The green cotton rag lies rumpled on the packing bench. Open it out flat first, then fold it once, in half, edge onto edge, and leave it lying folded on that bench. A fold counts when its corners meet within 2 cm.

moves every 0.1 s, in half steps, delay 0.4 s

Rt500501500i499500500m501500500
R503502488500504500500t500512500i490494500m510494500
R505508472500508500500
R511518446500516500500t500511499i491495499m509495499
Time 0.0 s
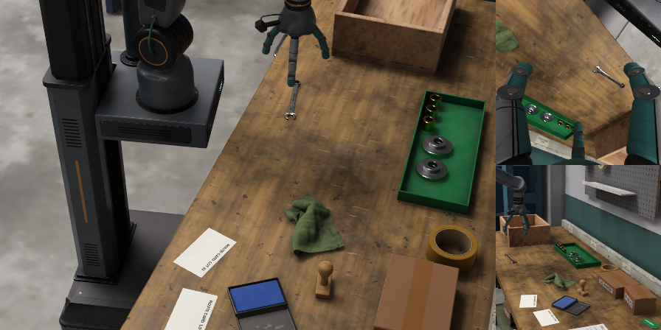C541 R531772657500600500513500599142t500418647i571541647m429541647e463681684

R514526421500522500500t500507499i491495499m509495499
R517534401500530500500t500506500i490495500m510495500
R520538387500534500500t500505500i490494500m510494500
R520540379498536500500t500506500i489494500m511494500
R520542377498536500500t500507500i490494500m510494500
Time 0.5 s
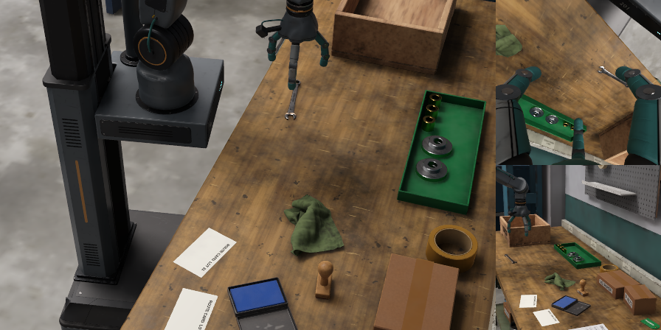C541 R532774651500600500519500598122t500431647i560534647m440534647e465681682

R522542377498536500500t500508500i490494500m510494500
R522542377498536500500t500508500i490494500m510494500
R522542377498536500500t500508500i490494500m510494500
R520540377498536500500t500509500i490494500m510494500
R520540377498536500500t500510500i490494500m510494500
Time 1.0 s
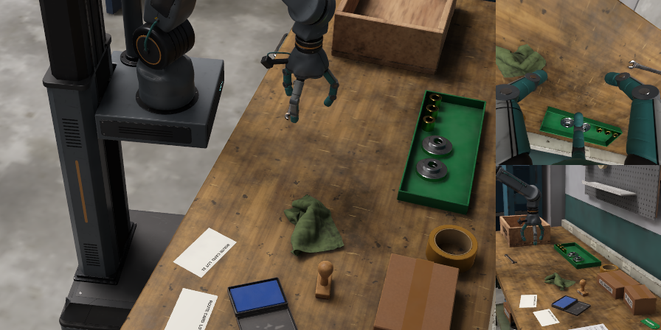C541 R536782626500600501543500590092t500441647i545526647m455526647e478685670

R520540377498536498500t500512500i490494500m510494500
R522542377498538498500t500512500i489494500m511494500
R522542377498538498500t500512500i491495500m509495500
R520540383498536500500t500512500i495497500m505497500
R519536393498532500500t500512500i497498500m503498500
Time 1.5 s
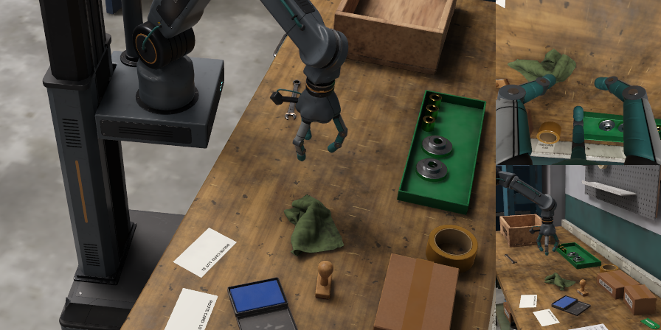C541 R541791600499600500566500575061t500455647i530518647m470518647e489695652

R514530413498526500500t500503499i495497498m505497498
R511522434498520500500t500509496i485491493m515491493
R506512458500512498500t500504499i495497498m505497498
Rt500511497i490494495m510494495
Rt500499503i508505504m492505504
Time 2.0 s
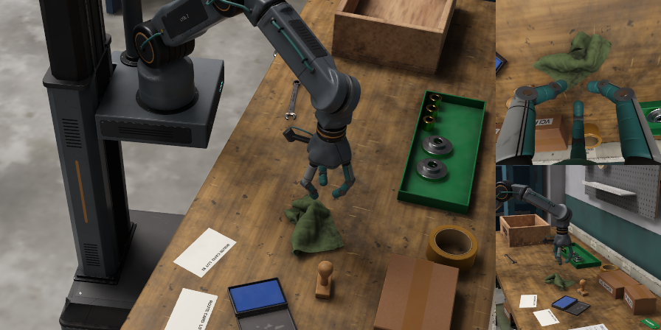C541 R545800574500600500583500555033t500473647i521512647m479512647e497711633

R500498500498500500500t500498502
hold
hold
R500516500
R502538496
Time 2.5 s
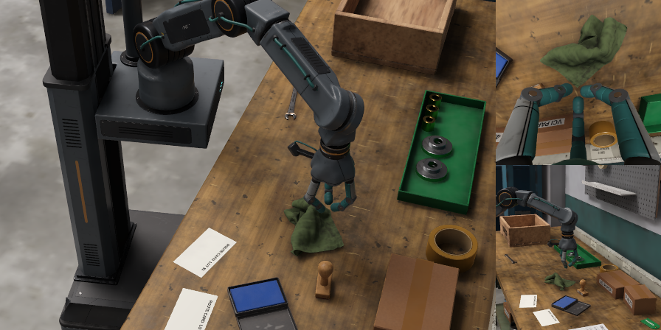C541 R547803567500600500587499549017t500480645i513508644m487507644e500719627

R504568492i501500500
R504586490m499500500
R504590494
R502580498
R500564500
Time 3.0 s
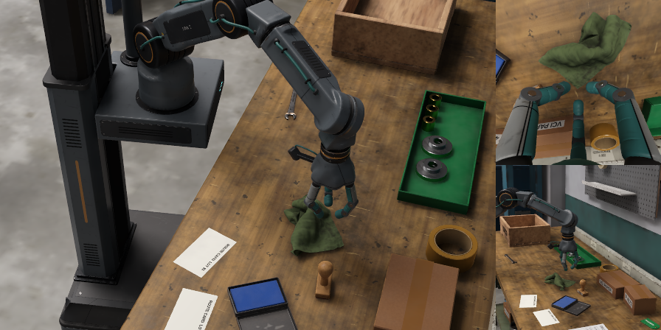C541 R547807566500600500587500550029t500477646i519511647m481511647e500720626

R498546502
R485528511500498500500
R471512525500494500500
R450504542500490500500
R433504557500486500500
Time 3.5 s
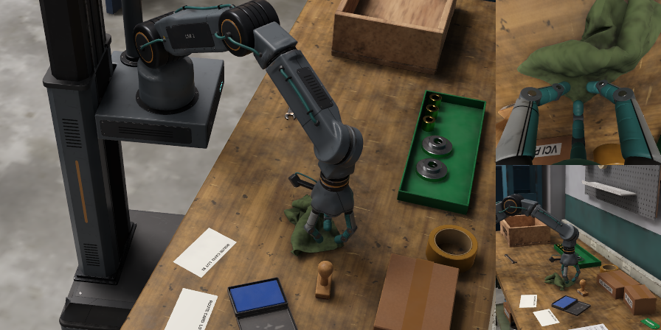C541 R548824565500600500587500549030t500477646i520511647m480511647e503728622

R421502568500482500500m499501501
R414502574502480502500t500499501i502501501
R410502576502480502500
R408504578502480502500
R408504578502480502500t500498501i502501501m499502501
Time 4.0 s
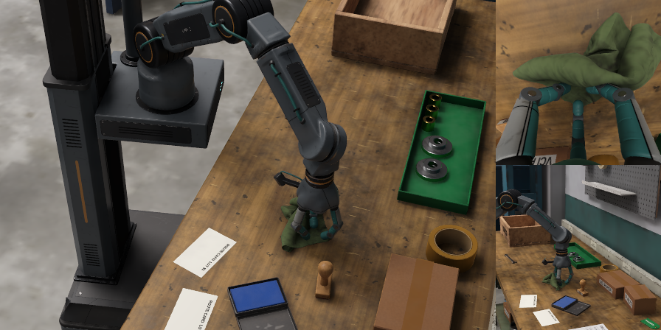C541 R539826572501600499584500555028t500478646i519511646m480511646e500722624

R408504578502480502500
R404504573502480502500i503501501
R401504569502482500500
R397504559
R394504547
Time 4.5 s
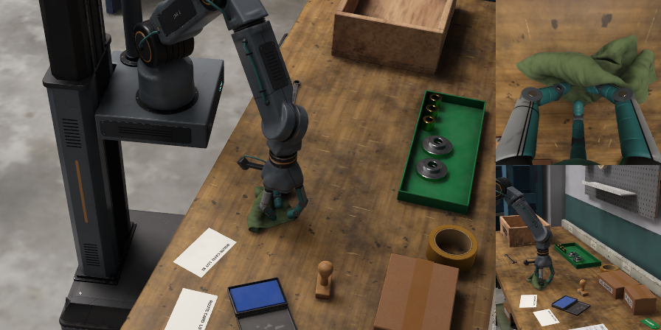C541 R521826588500600499575500567029t500478647i519511646m480511646e490708632

R394504537500496502500t500498500
R402504529
R421504522
R443504515502500502500m500500501
R466504508
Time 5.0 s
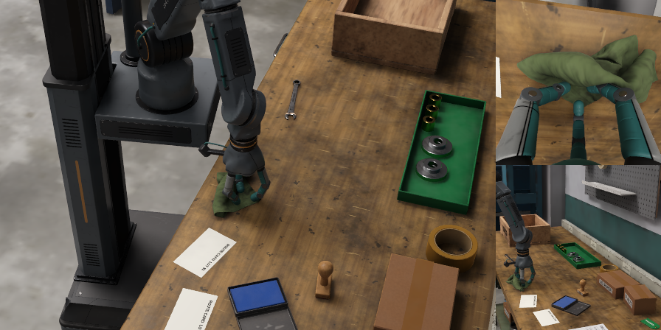C541 R499826600501600500568500573030t500477647i520512647m480512647e479698639

R486504503
R510504498
R534504494
R565504487
R589504480m497501501
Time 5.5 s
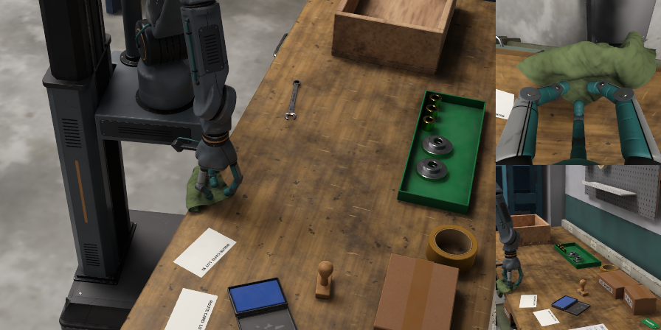C541 R486826604501600500567500574030t500476647i520512646m481512647e471695640

R607504477t500500501
R615504476t500501501m496501501
R619504476i500502501
R619504474m496502501
R619504476i499501501
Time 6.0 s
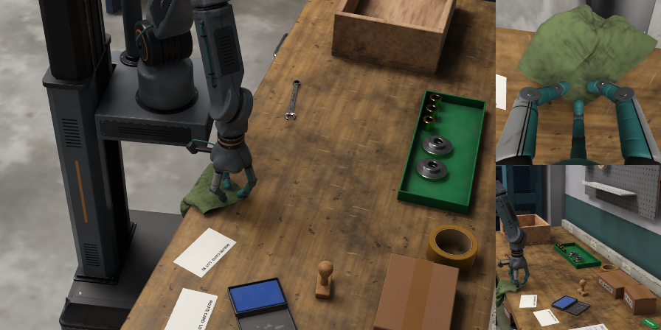C541 R496826601500600500567500574030t500476647i521511646m482511646e476697639

R619504476t500499500i499501501
R621504476m497502501
R619504476
R615504476
R605504479
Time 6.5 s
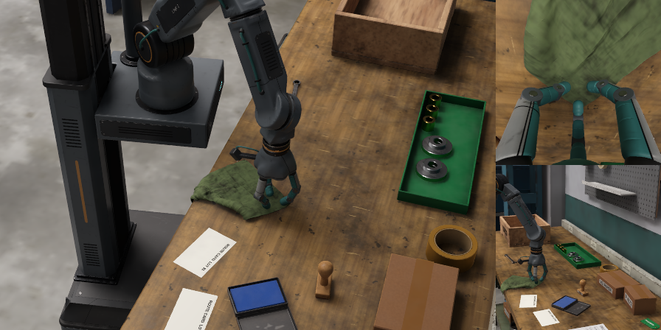C541 R521826596499600500567500574030t500477647i520511647m480511647e489703637

R585504484m498501501
R561502489t500500499
R534488494m499501501
R516468497t500497499i503503500m497502501
R502438500t500498500
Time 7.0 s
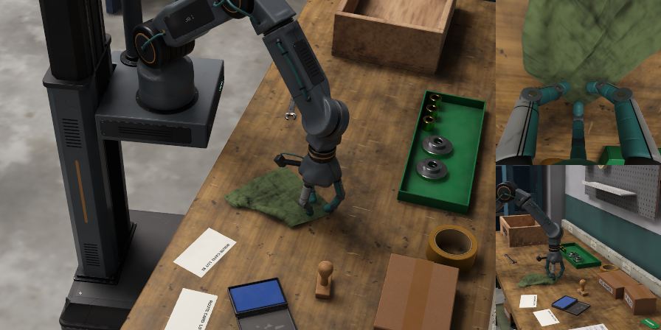C541 R545826591500600500567500574030t500477647i519511647m479512647e502713635

R490412502i502501499m499501499
R474396507i501500499m501500499
R459388510
R451386512i500499500
R447386511
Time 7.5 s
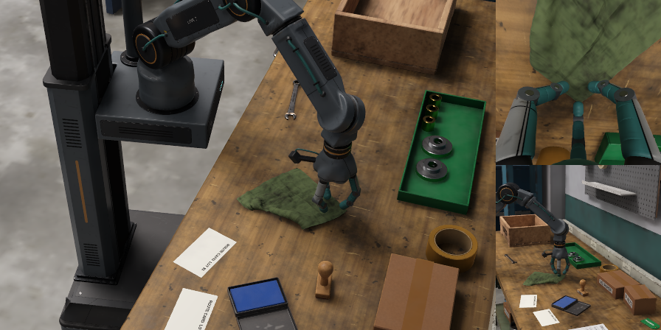C541 R551820589500600500567500574035t500475646i522514647m477513648e505715635

R445388511
R445388513
R447396513
R453408512
R464430508
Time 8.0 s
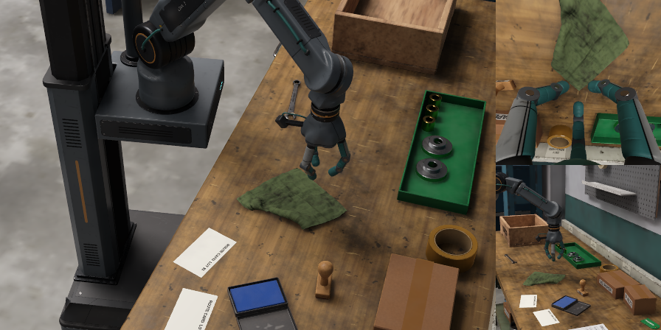C541 R542796591500600500567500574035t500475646i522513647m478513647e494702643

R476450507
R488470503
hold
hold
hold
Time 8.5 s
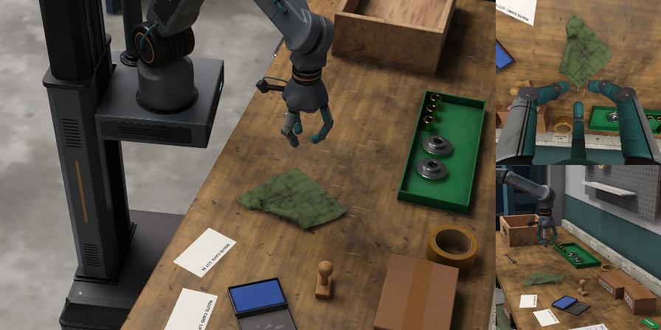C541 R532776594500600500567500574035t500475646i522513647m478513647e483693651

hold
R500516508t500502500i497498499m503498499
R501534516t500508498i490494496m510494496
R503562528t500503499i496498498m504497498
R504582538t500508497i489494496m511494496
R506600548t500497501i504502502m496502502
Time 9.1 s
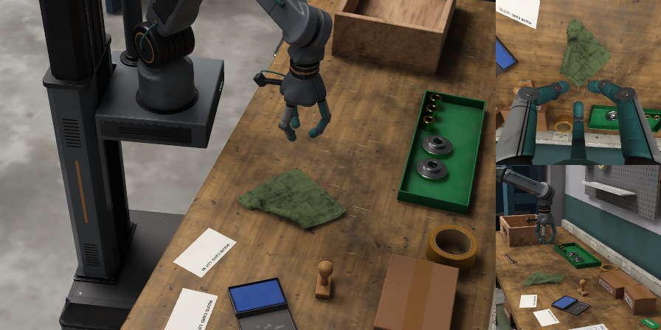C541 R531774594500600500567500574035t500475646i522513647m478513647e482692652

R505610552t500497502
R505616554i507504503
R505618554
R504614550m499501501
R504610542
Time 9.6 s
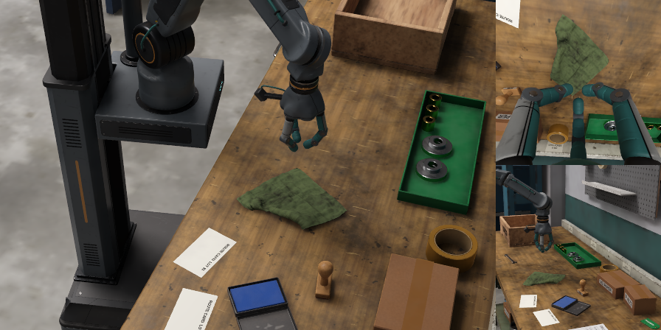C541 R532790601500600500567500574020t500480645i515508644m485509644e484692653

R503596528
R501582516
R500564506
R498546502500504500500
R488526497500516500500
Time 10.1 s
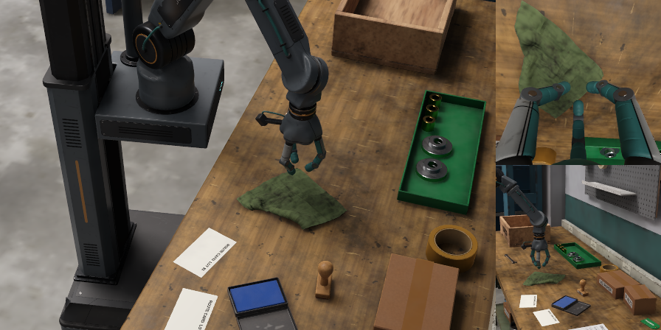C541 R533815611500600500567500574030t500477647i520511646m480512647e491697651

R478512495500530500500
R472504493500540500500
R470504493500544500500
R470504493500546500500t500498500
R468504492500546500500
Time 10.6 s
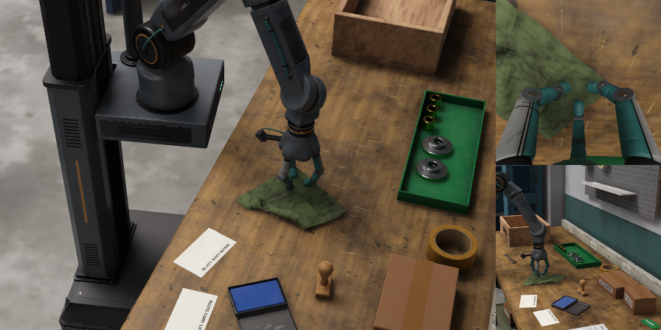C541 R532826612500600500571500570029t500478646i520511646m481512646e497702646

R468502490500548500500t500497501m498499501
R468502490500548500500
R468502490500548500500i502500501
R468502492500546500500
R468504492502546502500i502500501
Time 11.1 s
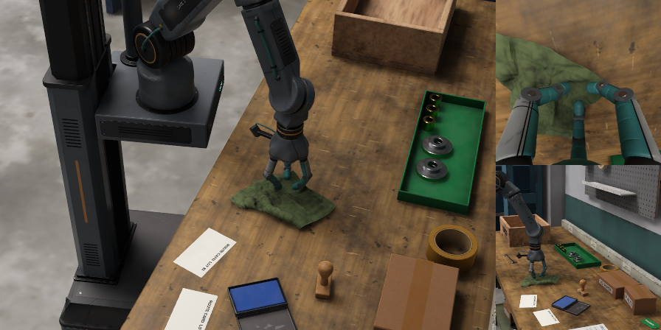C541 R526826611500600500590500544028t500478646i519512646m481512646e494701645

R468504492502546502500t500498501
R468504492500546502500
R468504492500548500500t500498501m498501501
R468504492500548500500
R470504495500548500500
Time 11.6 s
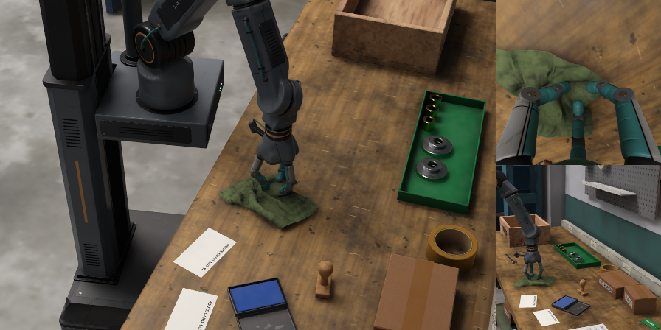C541 R520826609500600500599500510029t500477646i520511646m480511647e490700644

R470504497500546500500i501500501
R468504496500546500500
R466504498500540500500t500497501
R462504500502532502500
R446504505502520502500
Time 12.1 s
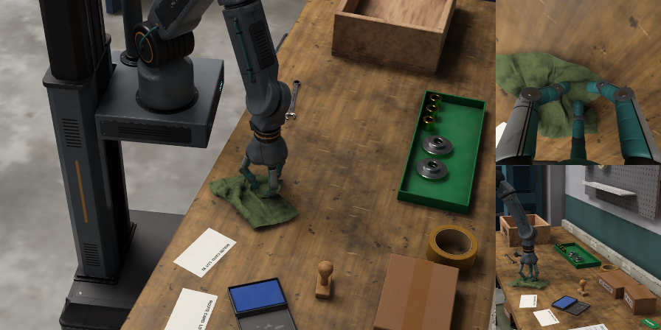C541 R514826607500600500597500476029t500477646i520511646m481511647e487699643

R427504510m497500500
R411504518500504500500
R405504523
R417504522t500498501
R437504517m499501501
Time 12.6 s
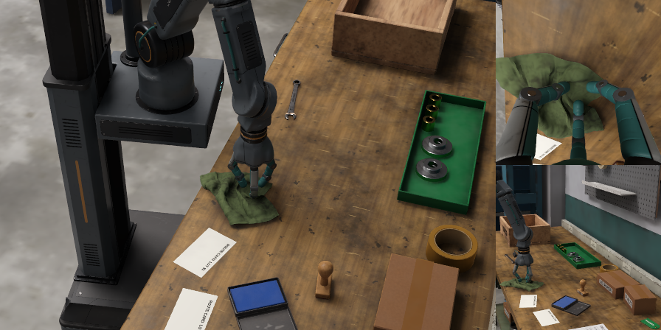C541 R505826607500600500588500453030t500477647i520511647m480512647e483697642

R463504510
R486504505m500501501
R512504499i502501501
R536504492
R567504483
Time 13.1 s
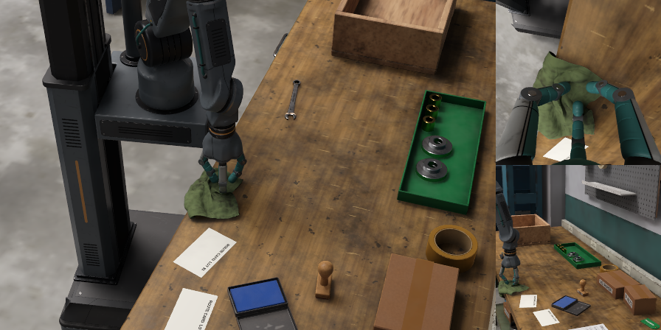C541 R489826611501600500588499452030t500477646i520511647m479512647e473693644

R591504474
R608504469
R616504468t500500501m500501500
R620504468
R622504468t500501500
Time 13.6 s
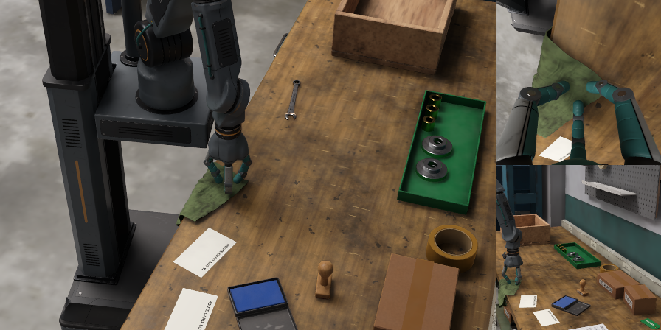C541 R494826610500600500588500452031t500476647i520511647m480511647e475694643

R624504468
R624504468i502502500
R622504468
R622504468
R616504470
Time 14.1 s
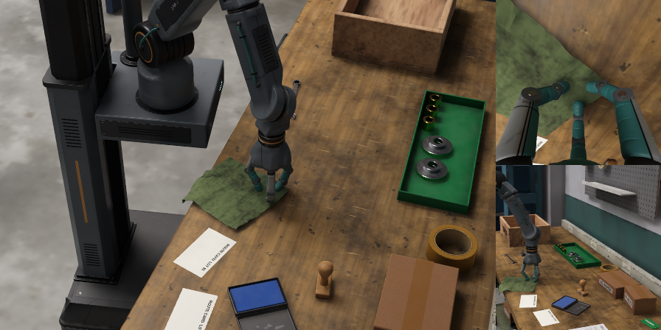C541 R519826603499600500588501452030t500476647i520511647m480512647e488700641

R608504471i501502501
R587504476m500500501
R563500483t500499500i500501501
R536488492
R516468497t500497500i503502501m497502501
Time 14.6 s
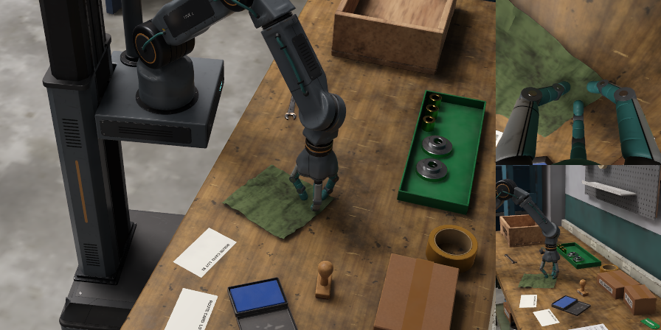C541 R544826596499600500588501452030t500477647i521512646m480512646e501710638

R502438500m497502500
R492412504i501500500
R478396507i500499499
R465388510
R455386514
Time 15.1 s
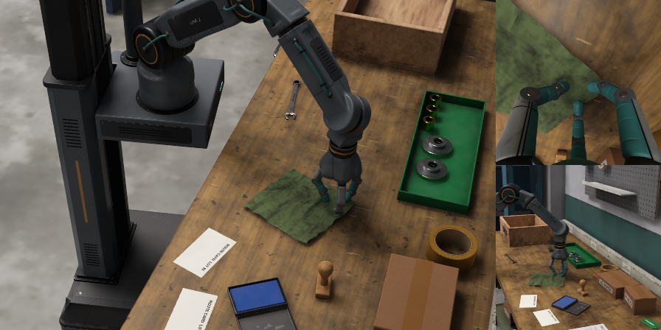C541 R555823593500600500588500452033t500475647i522513647m479512647e507716637

R451386516t500501500
R451386518
R451388516
R453396516
R459408514
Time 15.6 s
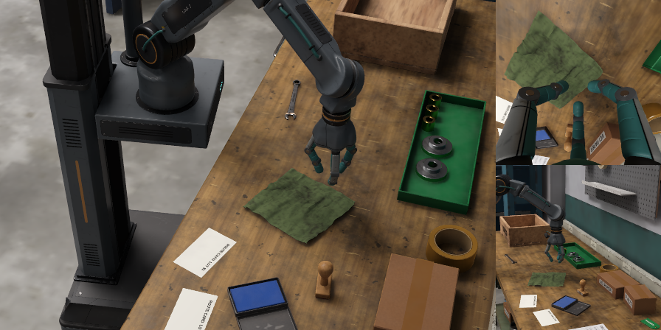C541 R549801595500600500588499452035t500474647i522513646m478513647e499705643

R467428510
R478448507
R488472503
R494488502
hold
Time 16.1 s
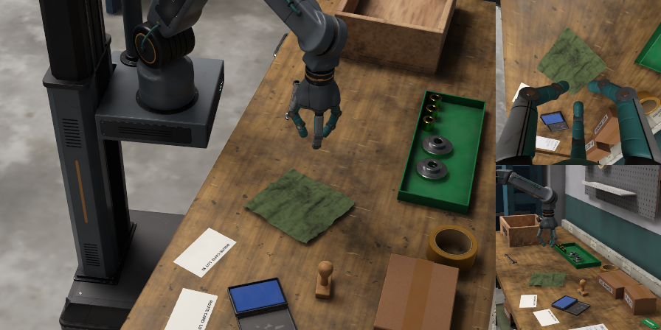C541 R539778598501600500588499452035t500475647i522513646m478513647e487694652

hold
hold
R496512492500498500500
R491526484500494500500
R481548469500490500500
R474566459500486500500
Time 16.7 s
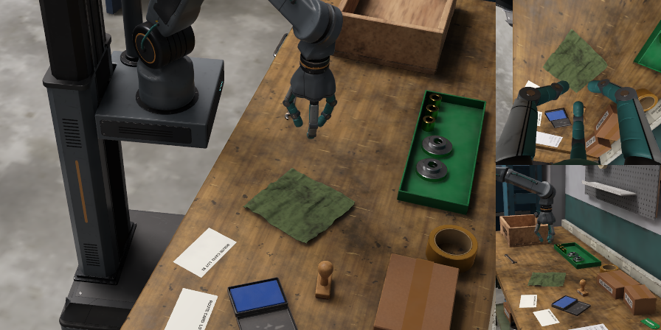C541 R537774598500600500588500452035t500475647i522513646m478513647e484692654

R468582448500484500500
R467592442500482500500
R465596440500480500500
R463598440498480500500
R463598440498480500500
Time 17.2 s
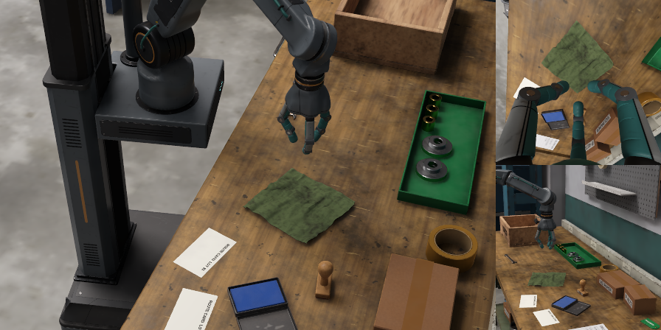C541 R533783593500600500591500458035t500475647i522513646m478513647e485694650

R465598440498480500500
R469596446500482500500
R474594457500486500500
R483584475
R492570490
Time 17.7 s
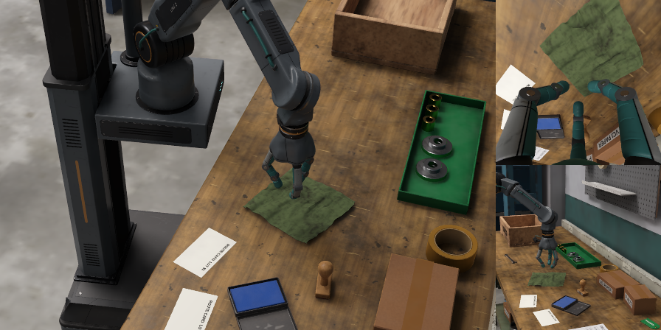C541 R526804580500600500596500472035t500475647i522513646m478513647e487702638

R498554498
R500540500498500500500
R498524502
hold
R498504502
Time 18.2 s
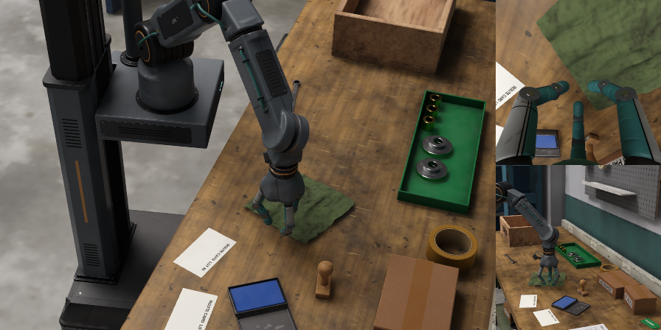C541 R522822573500600501598500479035t500475647i522513646m478513647e489712627

Rt500499500
R500504502m500499500
hold
Rt500505500i497498501m504497500
hold
Ri497498501m505498500
Rt500505500i496498500m505498500
Rt500505500i496498500m505498500
Rt500505500m504497500
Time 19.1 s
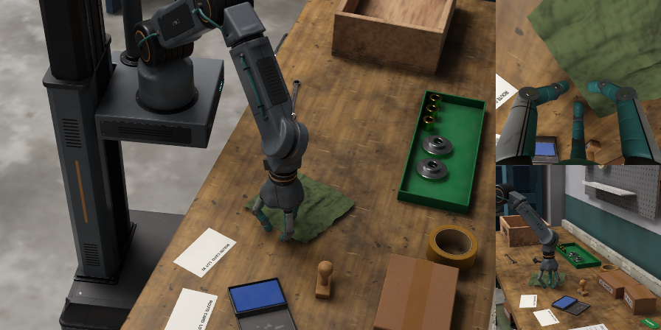C541 R522826573500600500598500479033t500475647i521512646m478513647e490714625

Rt500505500i497498501m504497500
Rt500505500i497498501m504497500
Rt500505500i497498501m504498500
Rt500505500i497498500m504498500
Rt500505500i497498500m504498500
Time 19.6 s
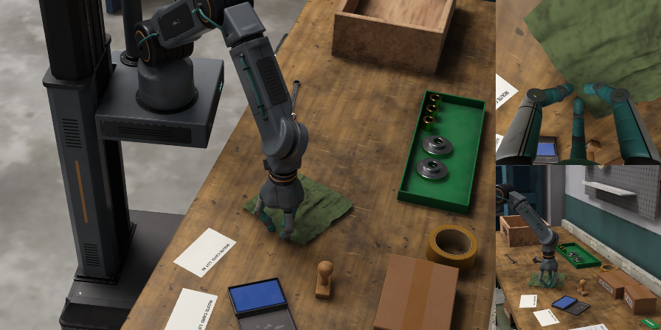C541 R522826573500600500598500479018t500484646i515508646m485509647e490714625

Rt500504500i497498501m504498500
Rt500504500i497499501m504498500
Rt500505500i497498500m504498500
Ri500501500m505497500
Rt500506500
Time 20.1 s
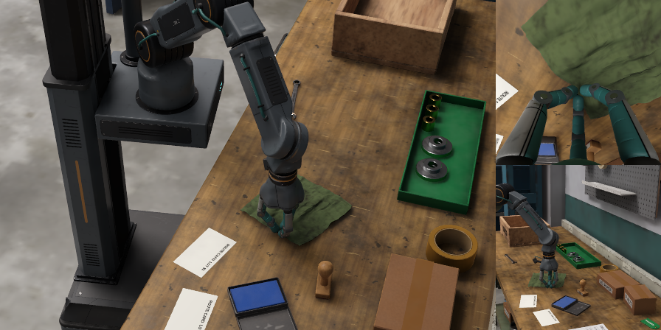C541 R522826573500600500598500479005t500491646i510505646m490506646e490714625

Rt500501499m506496499
Rm506496499
Rt500506497i494496497m507496496
Rt500511495i490494495m510494493
Rt500514493i488493493m513492490
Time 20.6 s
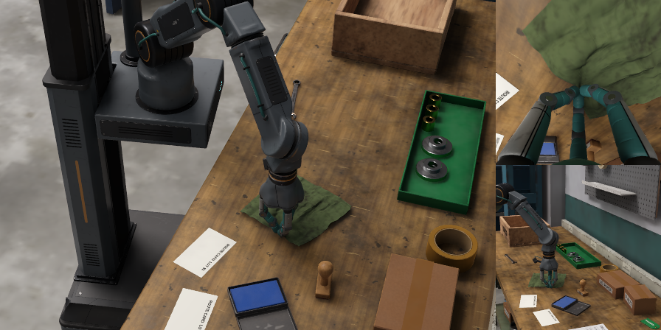C541 R522826573500600500598500479000t500495648i509506647m494504648e490714625

Rm513492491
R502498504496500506500t500512494
R506484508487500513500
R507468512477500521500
R509454512471500527500
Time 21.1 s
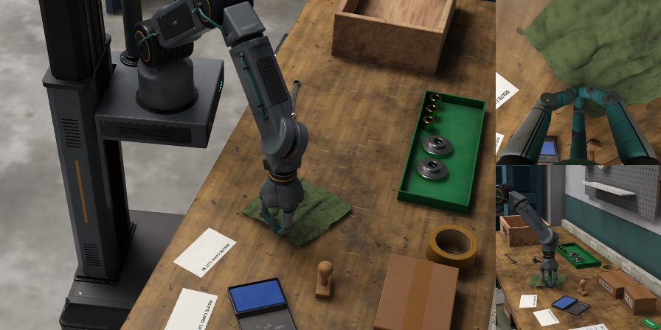C541 R522826572500600499598500479000t500495647i506504646m495504647e490714625

R511452515469500529500
R515452515466500530500
R517456517466500530500
R517460519466500530500
R517466521466500530500
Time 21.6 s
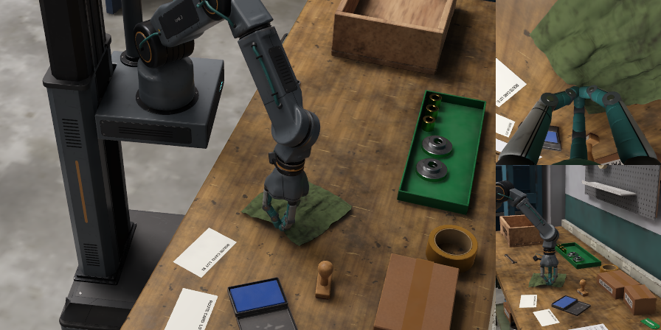C541 R522822574490599489597508479000t500495648i506505646m495505647e493711631

R519470523464500530500
R521474525464500530500
R523476525464500530500
R525480527465502526500
R527484529465506520500
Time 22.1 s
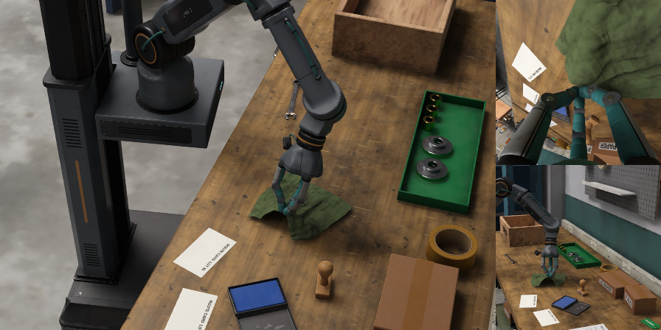C541 R525813577469588466594524475000t500495648i506505646m495505647e501708641

R530490534463512514500t500510494
R532496538462516508500
R536504540462518502500t500507495i494495496m510492494
R536510542464518496500t500504498i498498499m506495497
R536518542471520489500t500504498m506496497
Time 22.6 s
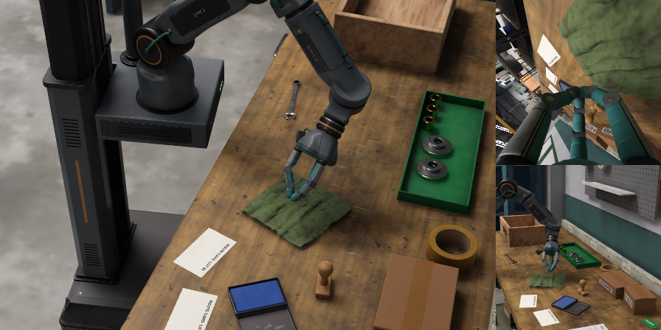C541 R530807581452569445588535466000t500495648i506505646m494505647e511712648

R536528544477522479500t500504497
R536536544489520471500m506496496
R536540542505512470500
R530538538517504475500
R527532529523500479500
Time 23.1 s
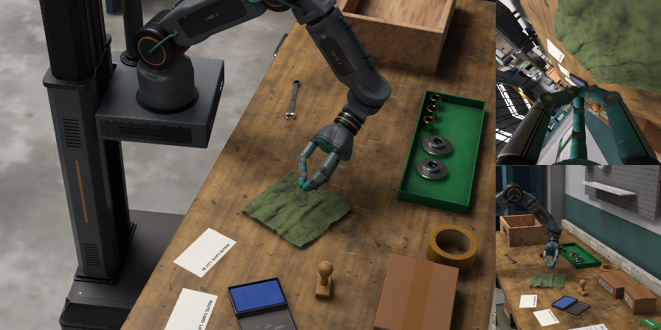C541 R537808590443552436581524447000t500494648i507504646m494505648e522720654

R519522521519498485500
R510512510
hold
Rm505497497
hold
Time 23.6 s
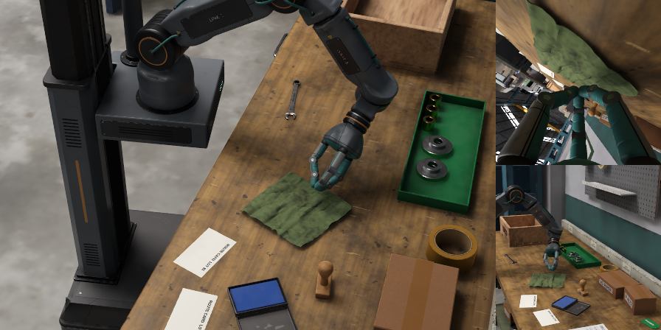C541 R545816598449564443580510440000t500493647i507504646m494504647e525721657

hold
Rt500504498
hold
R496498500
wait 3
R487492487510498496500
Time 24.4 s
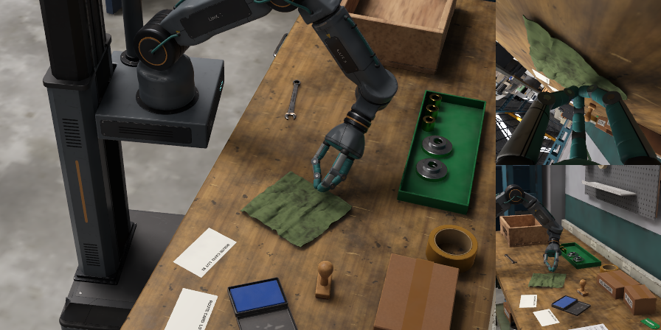C541 R546818600451568445580510441000t500493647i507504646m494504647e525721657

R475488473518494491500t500498499i501501499m500501498
R460482456529490485500t500487500i509506501m490506500
R452480448535486482500t500479500i515509501m483510500
R449480445537486480500t500482500m484509500
R449482443537486480500t500490500
R449486443537486480500t500498500
